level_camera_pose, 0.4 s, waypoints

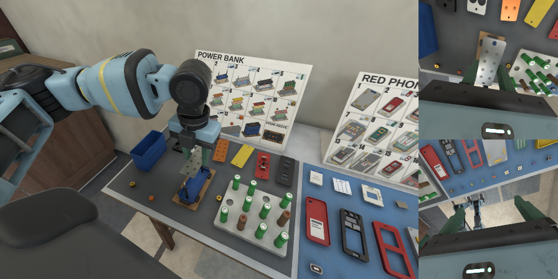R 389 232 -18, 0 100 0, 88 0 -47, 110. L -35 347 301, -1 100 0, 92 1 -40, 41. Base. Head 28 43. Camera 460, 0 68 73, 100 0 0
R597558245500600500588500453110 L491587325499600500592501460041 B500500500 E500500

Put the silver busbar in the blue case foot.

L490588321499600500591501459033
